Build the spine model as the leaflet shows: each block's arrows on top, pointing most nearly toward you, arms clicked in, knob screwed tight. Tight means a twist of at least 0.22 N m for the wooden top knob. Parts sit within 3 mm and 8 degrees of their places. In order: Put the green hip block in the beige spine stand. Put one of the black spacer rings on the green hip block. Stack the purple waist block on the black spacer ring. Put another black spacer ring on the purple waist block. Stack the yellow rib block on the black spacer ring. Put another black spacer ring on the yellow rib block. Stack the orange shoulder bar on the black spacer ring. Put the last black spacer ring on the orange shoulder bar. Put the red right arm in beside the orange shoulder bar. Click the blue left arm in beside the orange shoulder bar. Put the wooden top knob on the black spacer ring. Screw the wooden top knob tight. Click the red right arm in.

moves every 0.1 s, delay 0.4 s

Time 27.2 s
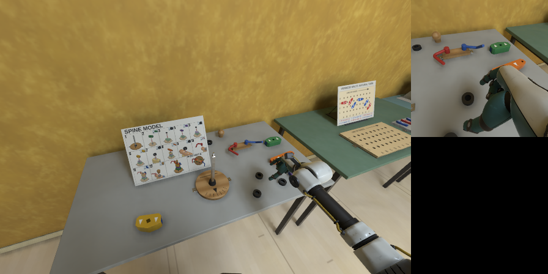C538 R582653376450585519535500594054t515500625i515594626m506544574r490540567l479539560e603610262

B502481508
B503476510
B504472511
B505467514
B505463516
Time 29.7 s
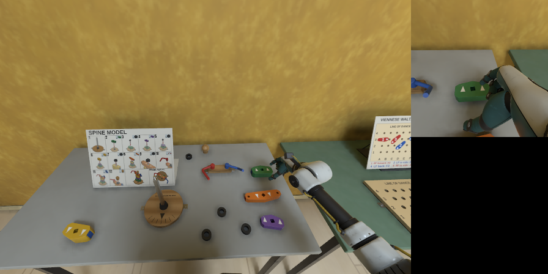C538 R581653376450585519535500594054t515500625i515594626m506544574r490540567l479539560e601610260

B502485506
B501491504
hold
hold
hold
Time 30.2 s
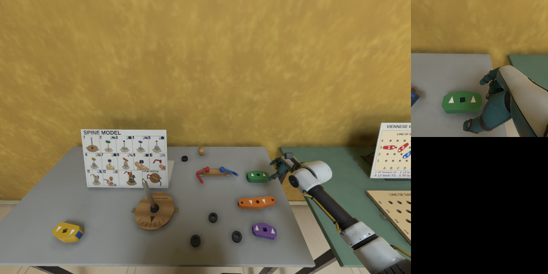C538 R581653376450585519535500594054t515500625i515594626m506544574r490540567l479539560e601610261

hold
hold
R497509505t500503500i500497500
R493520510t500502500r500500499
R489527513t500507501i500492501m500500498r500501498l500500498
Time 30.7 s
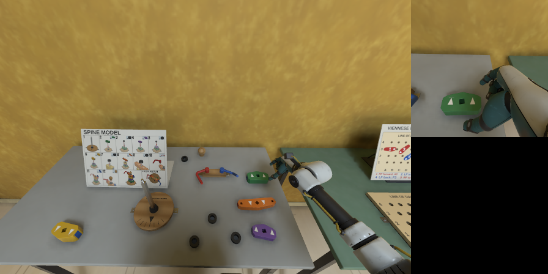C538 R581653376450585519535500594054t515500625i515594626m506544574r490540567l479539560e603610262

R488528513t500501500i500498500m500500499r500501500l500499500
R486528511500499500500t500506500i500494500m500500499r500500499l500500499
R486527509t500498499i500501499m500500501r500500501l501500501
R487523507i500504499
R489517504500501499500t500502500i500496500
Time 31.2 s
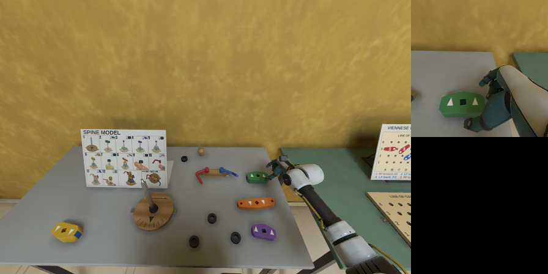C538 R579661380450585519535500594047t515504625i515588626m506544573r490540565l478539559e595616265

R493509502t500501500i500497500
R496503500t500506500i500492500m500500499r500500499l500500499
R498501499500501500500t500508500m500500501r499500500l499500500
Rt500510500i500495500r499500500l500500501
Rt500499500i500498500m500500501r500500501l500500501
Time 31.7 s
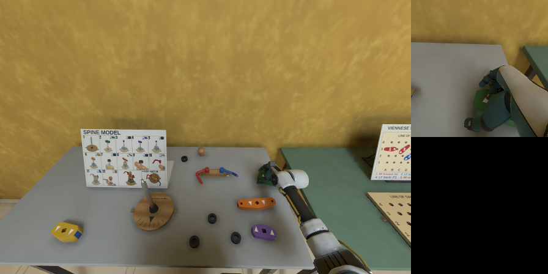C538 R573673384450585518535500594045t515505625i515586625m506544574r490540566l479539559e582623271

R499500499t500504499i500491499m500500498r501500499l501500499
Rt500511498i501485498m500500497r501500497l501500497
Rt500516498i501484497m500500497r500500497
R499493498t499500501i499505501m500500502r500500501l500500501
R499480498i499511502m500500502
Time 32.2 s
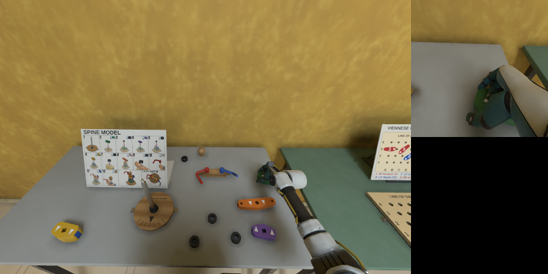C538 R573674384451585519535499593034t515512625i515579625m506544575r490540566l479539560e581624272

R500469499t500494501i499511502m500500502r500500503
R500467499i500503500r500500501
R499476499i500499500
R499487499
Ri500499500
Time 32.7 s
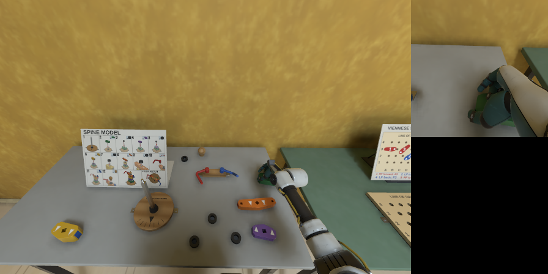C538 R573669384451585519536500593027t515518625i515577626m506543574r490540566l479539559e582624271

hold
hold
R511497497500499501500t500489500i500511500
R524495495501497503500t500486500i500514500
R538492492501496504500
R544492490501495505500
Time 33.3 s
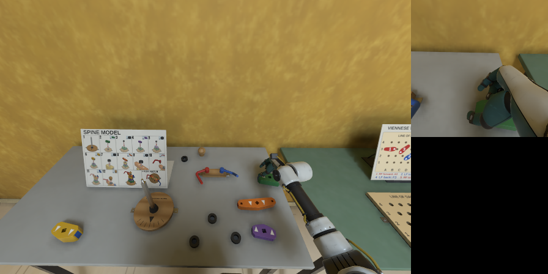C538 R573662384450585519536500593029t515516625i515577626m506543574r490540566l479539559e586621270

R548492489501494505500
R547493490501495505500
R543493491501496505500
R534495493501496504500
R521500495501496503500
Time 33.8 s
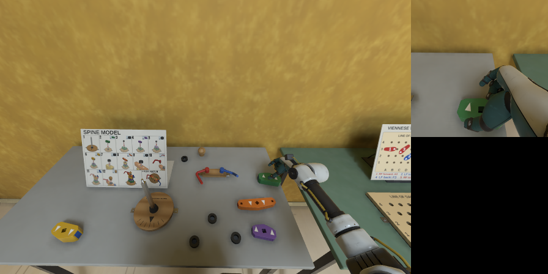C538 R586660381445582517531501595049t515503625i515590626m506543574r490540566l479539559e598612269

R508505497501497503500
R501505498
R498501499
hold
hold
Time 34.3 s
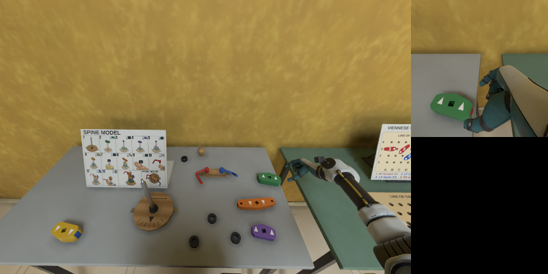C538 R605658377438577514523501597050t515502625i515591626m506543574r490540566l479539559e606601272

hold
R490509501500499499500t500503500i500497500
R481521503
R474528504500499500500t500503500
R475528504500499500500t500503500i500498500r500500499
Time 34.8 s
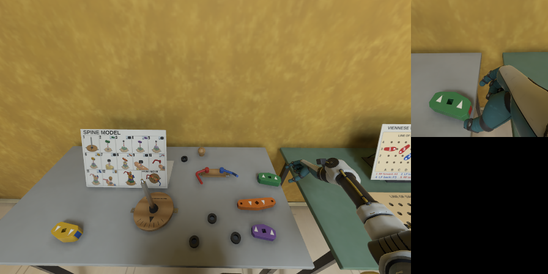C538 R606660377437576513522501598050t515502625i515591626m506543574r490540566l479539559e605601274

R477524504t500501500i500499500r499500500
R481519503t500503500i500497500m500500499r500500499
R489510501i500497500m500501500r500500501
R495503499500501499500t500510500i500489500m500500501r500500501
Rt500510500i500490500m500500501r500500501
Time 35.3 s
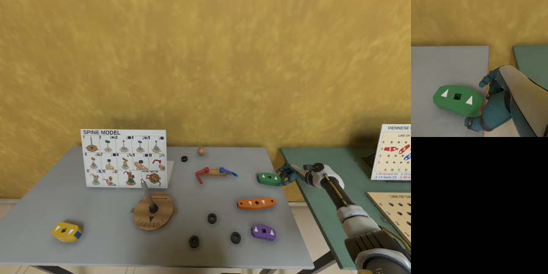C538 R596672379436576512520501598044t515506625i515587626m506543574r490540566l479539559e597608277

R498497498t500510500i500490500r500500499
R496489497500503500500t500495500r500500499
R492480496500506500500t500500499i500495499m500500499
R487475495500507500500t501507499i501492498m500500497r500500497l500500498
R483475496500507500500t501512499i501493499l501500497
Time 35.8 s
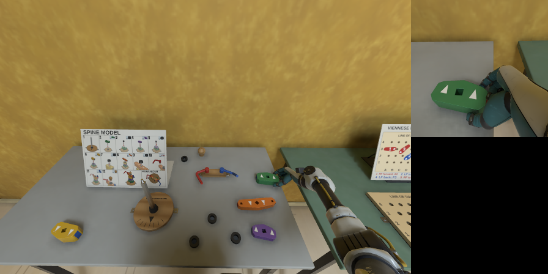C538 R593676380437577512520501598030t515515625i515577626m506543574r490540567l479539559e593612278

R481478498500507500500t501513499i501491499m500500497r500500497
R479480500500507500500i501490499m500500497r500500497l501501498
R476484502500507501500i501488498m500500497r500500497l500500498
R475485504500507501500m500500497r500500497l500500498
R475489506500507501500m500500497r500500497l500500498
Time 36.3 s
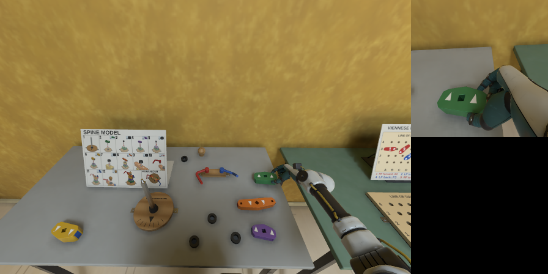C538 R588667379439577518530501595030t515514624i515574625m506543571r490540563l479539557e598613269

R475491507500508500500
R476495508501507500500m500500497r500501498l500501498
R478498508501506500500
R486499505500504500500
R494499501i501489498m500501498r500501499l500501499
